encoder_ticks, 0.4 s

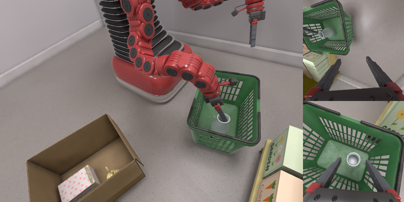R joints 4 5 19 26 53 -30 157, 592 -204 210, 40 25 -88, 53 -85 0, 78. L joints 5 9 30 31 85 -35 52, 560 153 349, 32 -28 -90, -22 91 -36, 80. Torso joints 120. Camera 655 -677 795, -49 44 -75, 77 62 -14
2095,2102,2265,2346,2654,1707,3831,78,2106,2152,2390,2402,3020,1654,2638,80,120

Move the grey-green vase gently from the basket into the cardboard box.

2057,2102,2262,2326,2634,1725,3803,78,2106,2152,2390,2402,3020,1654,2638,80,120
